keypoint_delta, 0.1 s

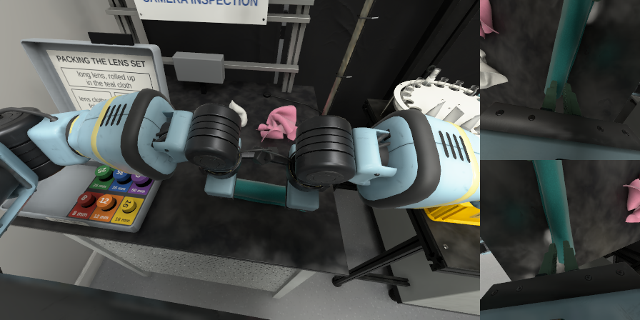R 114 388 234, 3 96 29, 14 -29 95, 14. L -23 388 260, 6 95 29, -15 30 -94, 14. Base. Head 8 50. Camera 458, 0 77 64, 100 0 0

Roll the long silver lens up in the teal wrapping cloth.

R503504517498501497498502498 L501505516502499499502499499 B500500500
